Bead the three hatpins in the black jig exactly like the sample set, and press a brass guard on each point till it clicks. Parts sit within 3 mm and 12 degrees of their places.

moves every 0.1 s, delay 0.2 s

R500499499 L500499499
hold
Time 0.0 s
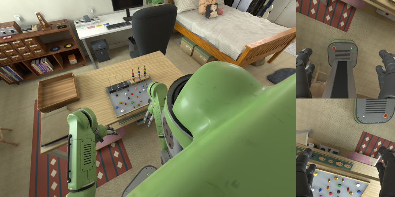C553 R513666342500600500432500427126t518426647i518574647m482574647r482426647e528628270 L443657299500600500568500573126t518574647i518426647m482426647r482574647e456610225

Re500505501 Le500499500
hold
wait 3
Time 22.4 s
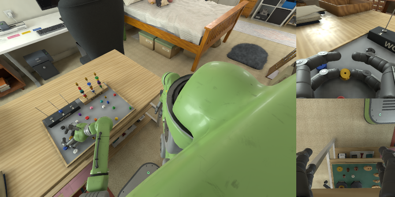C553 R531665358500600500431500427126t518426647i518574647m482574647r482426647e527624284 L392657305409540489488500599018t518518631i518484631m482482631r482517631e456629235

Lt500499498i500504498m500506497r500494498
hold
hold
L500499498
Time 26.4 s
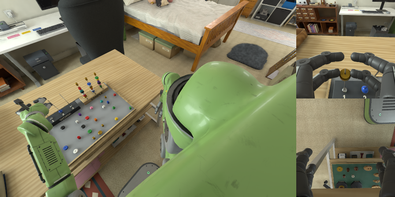C553 R531665358500600500431500427126t518426647i518574647m482574647r482426647e527624284 L358625334433538564569500573010t518516629i518490629m482482631r482517631e440623233

L500539499
L500528499
L501518498
L501508498
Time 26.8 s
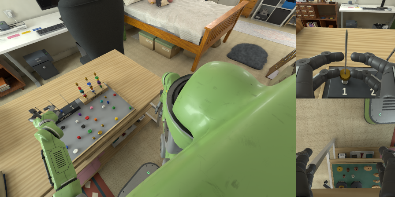C553 R531665358500600500431500427126t518426647i518574647m482574647r482426647e527624284 L358643334433537564569500573010t518516629i518490629m482482631r482517631e442628230

hold
L500499499
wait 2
L502499497t500502500i500497500m500503498r500497498
L505498494t500504501i500492501m500499499r500502499
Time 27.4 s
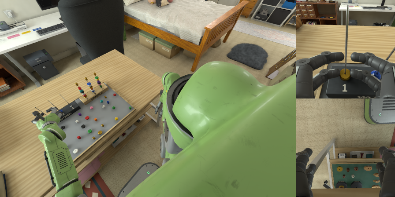C553 R531665358500600500431500427126t518426647i518574647m482574647r482426647e527624284 L358646334433537564569500573010t518516629i518490629m482482631r482517631e442629230

L511497489t500506502i500489502m500496500r500505500
L518497485m500494500r500506500
L528498488500501500500r500504501
L537498495499501499500t500501500m500498500
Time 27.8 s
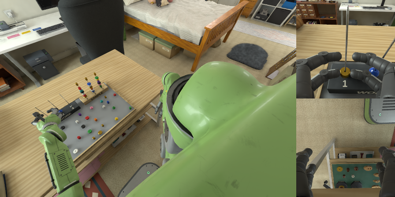C553 R531665358500600500431500427126t518426647i518574647m482574647r482426647e527624284 L360646332433537564569500573020t518519630i518483630m482482630r482518630e444630227

L545498503499502499500
L549498507499502499500
L551499509499502499500
L551499511498502499500
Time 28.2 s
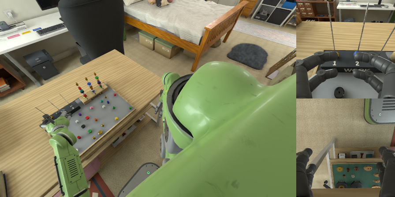C553 R531665358500600500431500427126t518426647i518574647m482574647r482426647e527624284 L379645330435539565571500571028t518522631i518479631m482478630r482522631e453632220

L550499512498503498500
L550499512499503498500
L550499513499503498500
L550499513498503498500
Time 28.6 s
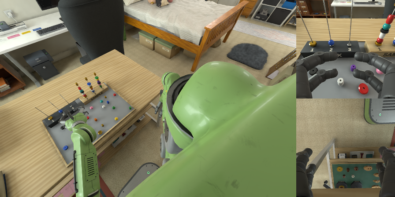C553 R531665358500600500431500427126t518426647i518574647m482574647r482426647e527624284 L399645335437541566572501569028t518522631i518478631m482478630r482522631e456632219

L550500514498503499500
L549500514499503499500
L550500514499503498500
L550500514498503498500
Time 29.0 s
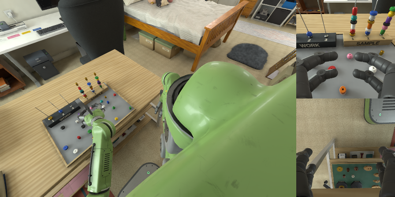C553 R531665358500600500431500427126t518426647i518574647m482574647r482426647e527624284 L421645341440544567575501566028t518522631i518478631m482478630r482522631e459631223

L550501514498503498500
L549502514499503498500
L549503514499503498500
L548504514
